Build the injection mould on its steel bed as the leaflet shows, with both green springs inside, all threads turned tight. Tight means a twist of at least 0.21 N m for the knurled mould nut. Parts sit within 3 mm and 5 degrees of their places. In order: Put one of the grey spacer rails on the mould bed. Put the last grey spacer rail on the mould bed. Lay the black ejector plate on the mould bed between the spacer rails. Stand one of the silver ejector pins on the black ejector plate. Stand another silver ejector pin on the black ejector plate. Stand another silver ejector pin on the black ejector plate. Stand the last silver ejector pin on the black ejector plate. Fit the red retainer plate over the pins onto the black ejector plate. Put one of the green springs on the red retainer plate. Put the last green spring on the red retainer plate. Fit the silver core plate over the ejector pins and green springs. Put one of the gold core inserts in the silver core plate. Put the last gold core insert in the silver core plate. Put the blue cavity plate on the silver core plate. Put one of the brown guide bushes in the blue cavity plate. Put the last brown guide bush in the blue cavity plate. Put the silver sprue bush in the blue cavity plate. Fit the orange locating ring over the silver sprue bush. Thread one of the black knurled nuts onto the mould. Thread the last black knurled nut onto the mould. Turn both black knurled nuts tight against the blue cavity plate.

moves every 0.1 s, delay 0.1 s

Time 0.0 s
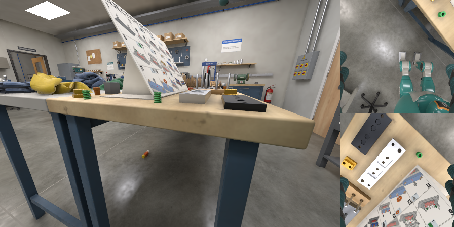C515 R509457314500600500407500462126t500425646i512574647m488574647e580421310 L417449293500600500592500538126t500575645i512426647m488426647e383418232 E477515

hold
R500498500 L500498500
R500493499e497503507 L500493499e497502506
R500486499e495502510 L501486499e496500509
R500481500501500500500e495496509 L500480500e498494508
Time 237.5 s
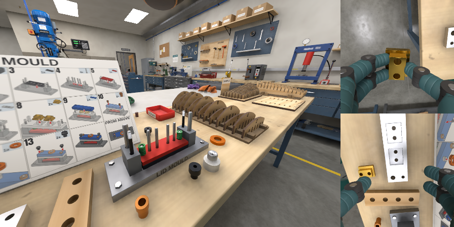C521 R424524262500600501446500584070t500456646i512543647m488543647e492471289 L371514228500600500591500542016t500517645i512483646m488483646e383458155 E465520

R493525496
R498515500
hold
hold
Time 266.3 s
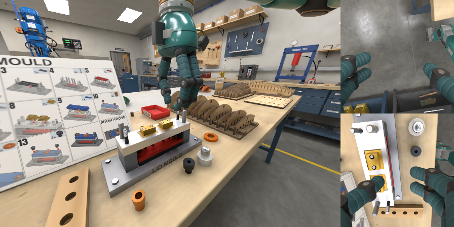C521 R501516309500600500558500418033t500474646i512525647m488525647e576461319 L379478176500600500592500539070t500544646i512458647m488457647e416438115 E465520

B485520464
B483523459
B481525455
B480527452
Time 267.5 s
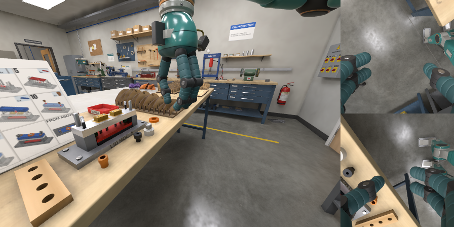C521 R501516309500600500558500418033t500474646i512525647m488525647e577461316 L380478176500600500592500539070t500544646i512458647m488457647e414438115 E465520

B471541427
B471542426
B470542426
B470542426
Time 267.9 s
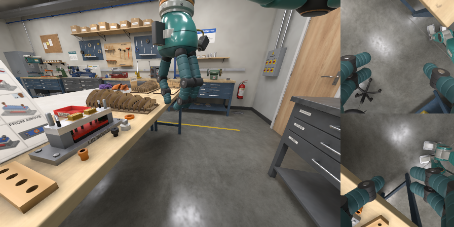C521 R501516309500600500558500418033t500474646i512525647m488525647e577461316 L380478176500600500592500539070t500544646i512458647m488457647e414438115 E465520

B470542425
B470542425
B470542425
B471542427
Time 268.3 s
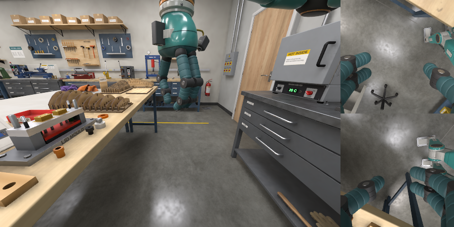C521 R501516309500600500558500418033t500474646i512525647m488525647e577461316 L380478176500600500592500539070t500544646i512458647m488457647e414438115 E465520

B471541428
B472539430
B472538431
B473537434
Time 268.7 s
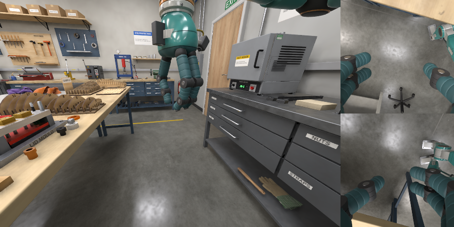C521 R501516309500600500558500418033t500474646i512525647m488525647e577461317 L380478176500600500592500539070t500544646i512458647m488457647e414438115 E465520

B474536436
B475535438
B476533441
B477531445
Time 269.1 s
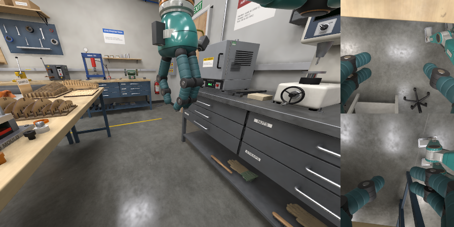C521 R501516309500600500558500418033t500474646i512525647m488525647e576461317 L380478176500600500592500539070t500544646i512458647m488457647e415438115 E465520

B479529448
B480526452
B482524457
B483522461
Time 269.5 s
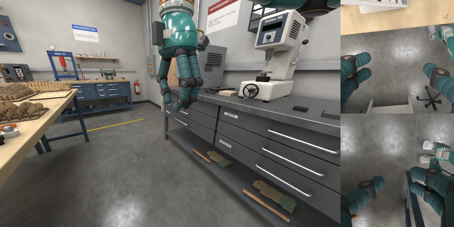C521 R501516309500600500558500418033t500474646i512525647m488525647e576461318 L379478176500600500592500539070t500544646i512458647m488457647e416438115 E465520

B485519465
B487516470
B490514475
B491512479
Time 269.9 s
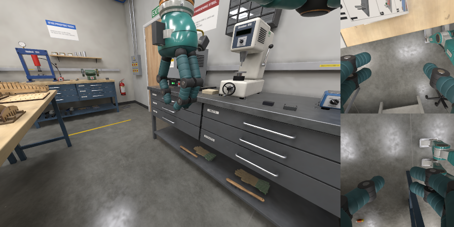C521 R501516309500600500558500418033t500474646i512525647m488525647e575461319 L380478176500600500592500539070t500544646i512458647m488457647e416438115 E465520

B493509483
B495506489
B498503494
B499502497
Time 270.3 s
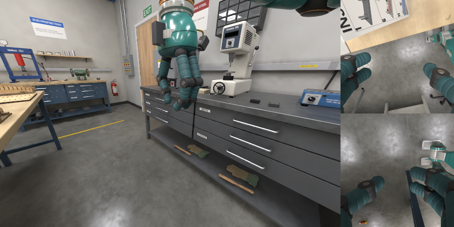C521 R501516309500600500558500418033t500474646i512525647m488525647e575461320 L380478176500600500592500539070t500544646i512458647m488457647e417438115 E465520

B498503496
B496507491
B494511485
B491516480
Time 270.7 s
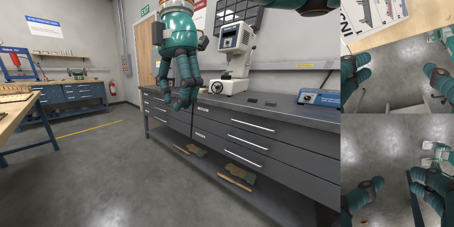C521 R501516309500600500558500418033t500474646i512525647m488525647e575461319 L380477176500600500592500539070t500544646i512458647m488457647e416438114 E465520

B489520476
B488523471
B487526467
B485529463
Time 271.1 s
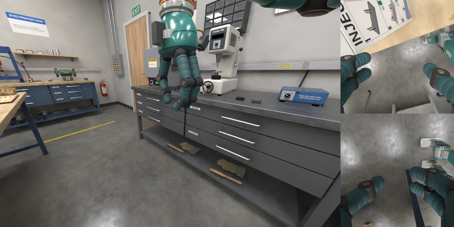C521 R501516309500600500558500418033t500474646i512525647m488525647e575461318 L380478176500600500592500539070t500544646i512458647m488457647e415438114 E465520

B484531461
B483534457
B482536455
B481538453
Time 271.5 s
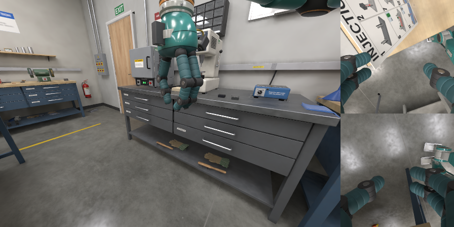C521 R501516309500600500558500418033t500474646i512525647m488525647e575461317 L380478176500600500592500539070t500544646i512458647m488457647e415438114 E465520

B481539452
B481539451
B481539450
B481539451
